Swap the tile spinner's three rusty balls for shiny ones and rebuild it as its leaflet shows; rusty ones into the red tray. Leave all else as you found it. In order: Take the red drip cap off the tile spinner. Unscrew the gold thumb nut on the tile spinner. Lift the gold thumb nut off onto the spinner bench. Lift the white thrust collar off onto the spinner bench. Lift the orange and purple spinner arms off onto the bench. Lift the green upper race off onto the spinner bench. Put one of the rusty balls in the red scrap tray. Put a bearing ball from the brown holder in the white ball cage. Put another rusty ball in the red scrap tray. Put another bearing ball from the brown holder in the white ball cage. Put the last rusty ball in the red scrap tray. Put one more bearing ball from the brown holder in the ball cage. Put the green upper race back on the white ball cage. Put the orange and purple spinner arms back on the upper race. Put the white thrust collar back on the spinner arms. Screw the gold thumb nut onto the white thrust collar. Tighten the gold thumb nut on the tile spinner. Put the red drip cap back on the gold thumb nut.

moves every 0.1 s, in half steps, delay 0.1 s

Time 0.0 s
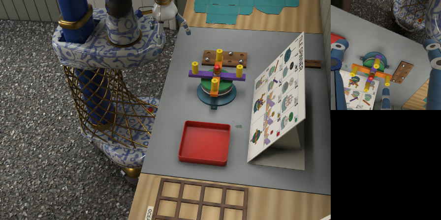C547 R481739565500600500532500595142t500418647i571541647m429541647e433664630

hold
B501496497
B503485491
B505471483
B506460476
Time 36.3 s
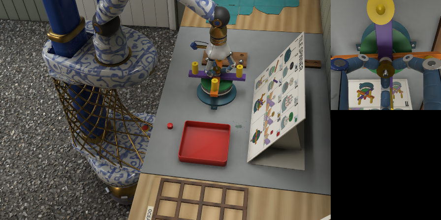C547 R528779556500600500560500580026t500478631i518510632m482510632e459678577

R497500500501392502500
R499500498501392502500
R499500498502390499500
R499500498502390499500
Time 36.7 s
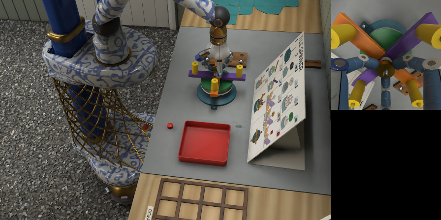C547 R528779556500600500482500598026t500478631i518510632m482510632e457679573

R500500500501390502500e490512465
R500500500501390502500
R500500500502390499500
R500500500500400500500e488516467
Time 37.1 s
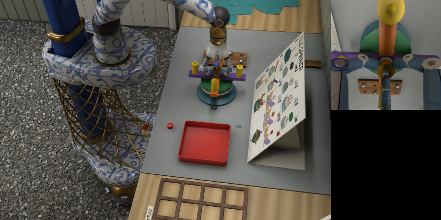C547 R527779556500600500415500553026t500478631i519510632m483510632e455681566

R502500499500438500500
R502500499500478500500
hold
hold
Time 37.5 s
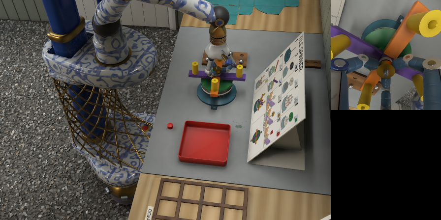C547 R527779556500600499401500517026t500478631i519510632m483510632e453683561

R502500499500504500500t500503499i495496497m506497497
R502500499500506500500t500499500i499500500m501500500e499506488
R500500500500516500500i501500500m499500500e497508485
R500500500502528499500t500498500i501500500m499501500
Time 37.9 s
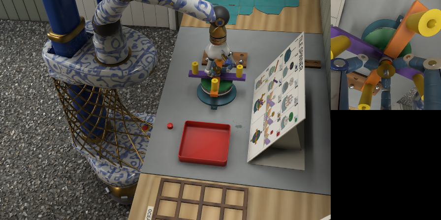C547 R527778556500600499402500520028t500477632i520511632m482511632e453684560

R500500500500548500500t500498500i501501500m499501500
R502500499500570500500t500497500i502502500m498501500
R502500499500588500500t500495500i504503499m494502499
R499500498500602500500t500497501i503503500m495502500
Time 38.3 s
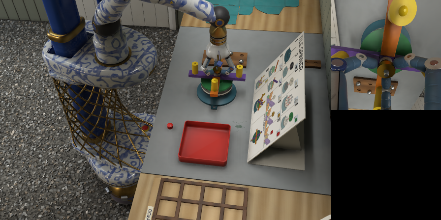C547 R528779556500600500419500559033t500475632i522512632m480512633e453683562

R500500500500606500500
R500498500500606500500
R500498500500606500500
R500500500497606500500
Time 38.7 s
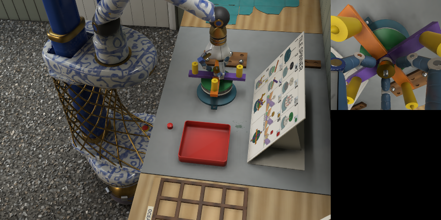C547 R528779556500600500486500599040t500472633i524514632m476514632e455681568

R500500500498606501500
R500498500500606500500
R499500498500606500500
R499500498500606500500
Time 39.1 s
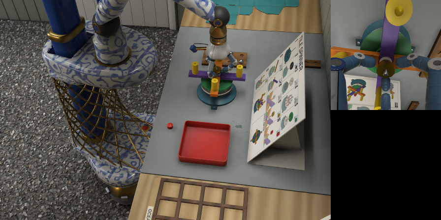C547 R528779556500600500562500578040t500472633i524514632m476514632e457679573

R500498500499606498500
R500498500499606498500
R500500500500606500500
R500500497500606500500
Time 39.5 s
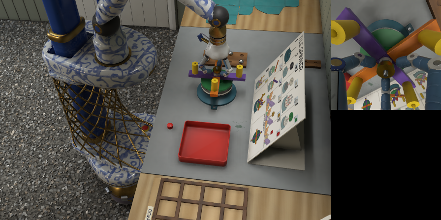C547 R527779556500600500600500509040t500472633i524514632m476514632e458678578

R499500498500606500500
R500500500500606500500
R500500500500606500500
R500498500498606501500
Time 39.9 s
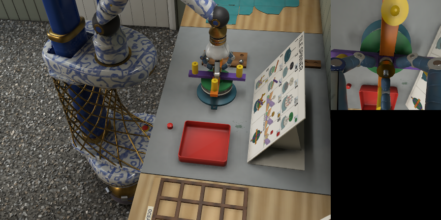C547 R528779556500600500575500434040t500472633i524514632m476514632e460677582

R500498500498606501500
R500500500500606500500
R499500498499606498500
R500500500499606498500
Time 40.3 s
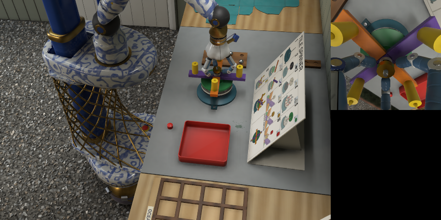C547 R528779556500600500504500400040t500472633i524514632m476514632e462677587

R500500500500606500500
R500500500500606500500
R500500500500606500500
R500500500498606501500
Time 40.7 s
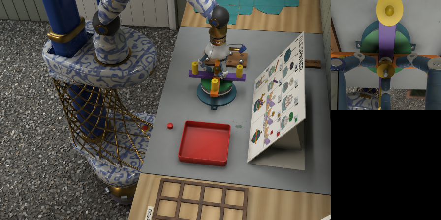C547 R528779556500600500430500428040t500472633i524514632m476514632e464678591

R500500500498606501500
R500500500500606500500
R499500498500608500500
R499500498498602501500
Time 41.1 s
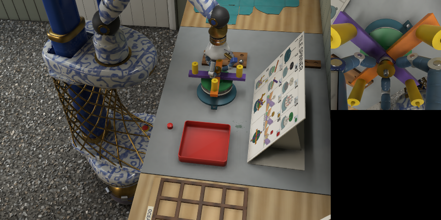C547 R527779556500600501400500501040t500472633i524514632m476514632e466678595

R500498500498576501500
R500500500500548500500
R502500499500522500500
R500500500500506500500
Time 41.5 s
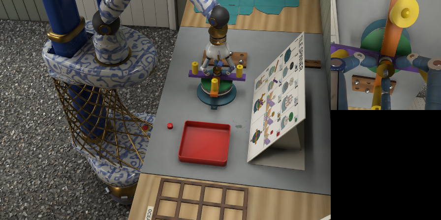C547 R527779556500600500413500549040t500472633i524514632m476514632e468679599

hold
hold
R502500499500498500500t500504500i498499500m502499500e505502511
Rt500506500i496498500m504498500e508504514
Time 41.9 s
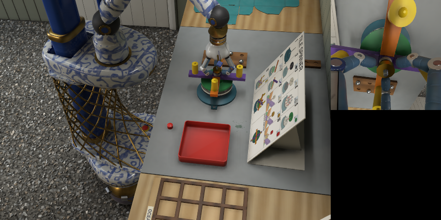C547 R527779556500600500413500550040t500472633i524514632m476514632e468679599

R499500498500498500500t500506500m504498500
R499500498500498500500i496497500m504498500
R499498498500496500500t500498500i496497500m504498500e503502508
R500500500500496500500i496497500m504498500e503502508
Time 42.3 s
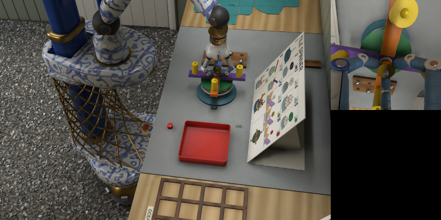C547 R528779556500600500413500549030t500478633i520512632m480512633e469680600

R500500500500490500500t500499500i499500500m501500500
R500500500500478500500t500504498i496498497m504498497
R502500499500458500500t500507496i492495494m509496494
R502500499500438500500i491494494m509495494
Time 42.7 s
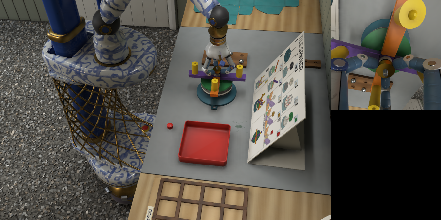C547 R527779556500600500407500537028t500477632i519511632m481510632e469680601

R499498498500418500500t500504498i493495496m507496496
R499498498500404500500t500505498i492495495m508496495
R500498500500398500500i491494495m510496495
R500498500502396499500t500506497i491494494m510496494
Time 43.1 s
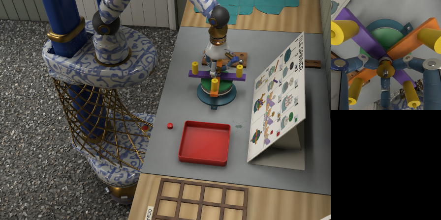C547 R527779556500600500404500473027t500478632i518511632m481510632e468679598

R500498500502398499500
R502498499500398500500
R500498500500396500500
R500498500501396502500
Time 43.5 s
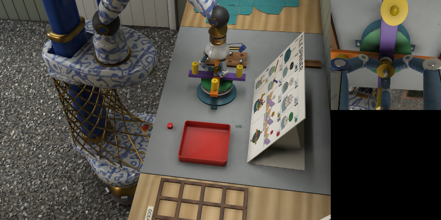C547 R528779556500600500451500413026t500478632i518511632m482510632e465678593

R500498500501398502500
R500498500500398500500
R500498500502398499500
R500498500503398500500
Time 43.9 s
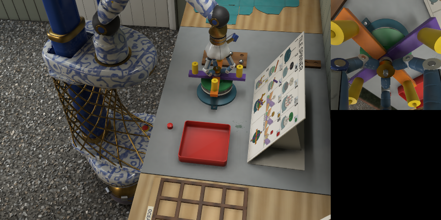C547 R528779556500600500526500404026t500478632i518511632m482510632e463677589

R500498500501398502500
R500498500500396500500
R500498500500396500500
R500498500500398500500
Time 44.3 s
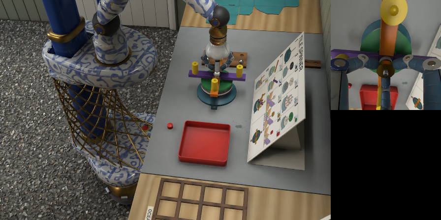C547 R528779556500600500587500450026t500478632i518511632m482510632e462677585

R500500500501398502500
R500498500501396502500
R500498500500396500500
R498500501502398499500
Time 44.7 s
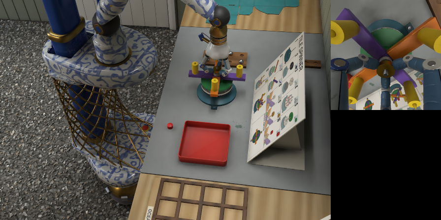C547 R528778556500600500597500526026t500478632i518511631m482510631e460677581

R498498501501398502500
R499498498501398502500
R499500498500396500500
R500500500502396499500
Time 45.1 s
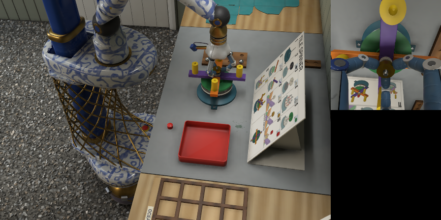C547 R528778556500600500551500586026t500478632i518511631m482510631e458678577

R500500500500398500500
R499500498500398500500
R500498500501396502500
R500500500501396502500i490495495m509496496e489510468
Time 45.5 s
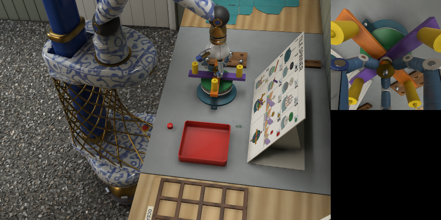C547 R528778556500600500475500597026t500478632i518511631m482510631e456679573

R500500500502398499500
R500500500502398499500
R500500500501396502500
R500500500501404502500e491516464
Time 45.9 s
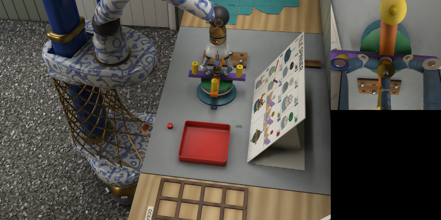C547 R527778556500600500414500551026t500478632i518511632m482510632e454681566

R500500500500440500500
hold
Rt500505497i492496495m508497495
Rt500504498i493496496m507497497
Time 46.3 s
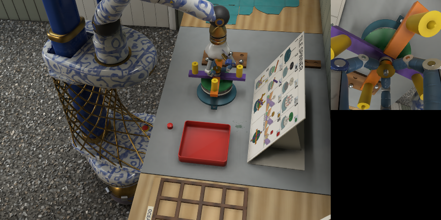C547 R527778556500600500401500517026t500478631i518511632m482510632e453683562

Rt500503498i494497497m506498497
R500500500500502500500t500501499i498499499m502499499e499506491
R500500500500506500500t500499500i499500500m499500500e498508487
R502500499500514500500t500499500i501501500e497506490
R500500500500526500500t500498500i501501500m499501500
